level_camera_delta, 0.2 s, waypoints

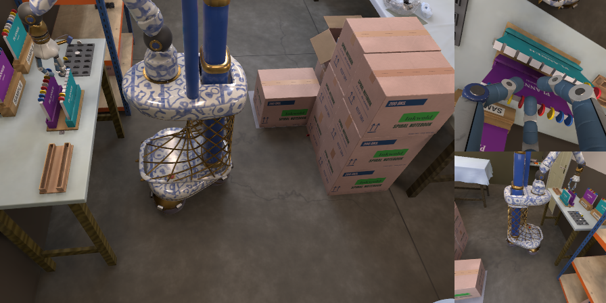R -623 962 1073, 1 100 0, 7 0 -100, 21, tips 0 -18 146, 16 9 147, -16 10 147. Base. Camera 1915, 4 80 59, 100 -6 0

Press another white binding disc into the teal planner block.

R480507551501504500501t500500500i500500500m500500500 B500500500
